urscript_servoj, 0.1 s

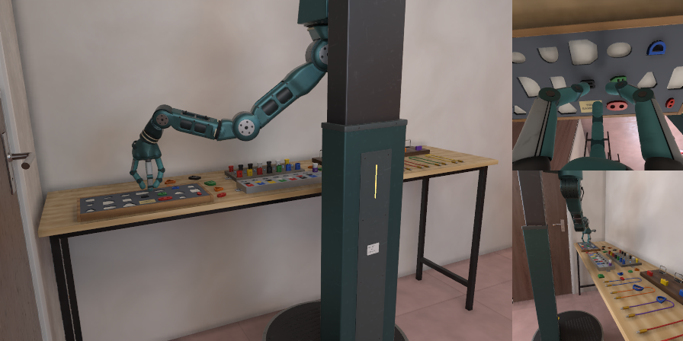R joints -69 45 62 -12 -68 -162, 312 547 62, 0 0 -100, -62 -78 0, 30, tips 0 -23 153, 20 11 153, -20 12 153. Torso joints 615. Base. Camera -1042 831 426, 87 -44 -24, -46 -89 -3
servoj([-1.2045, 0.7772, 1.0862, -0.2086, -1.1909, -2.8272])
rq_move(204)
set_thumb([0.000, -0.023, 0.153])
set_index([0.020, 0.011, 0.153])
set_middle([-0.020, 0.012, 0.153])
set_torso([0.615])
set_base([0.000, 0.000, 0.0000])

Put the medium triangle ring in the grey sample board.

servoj([-1.2030, 0.7816, 1.0841, -0.2073, -1.1955, -2.8296])
set_index([0.019, 0.011, 0.152])
set_base([0.000, 0.000, 0.0001])
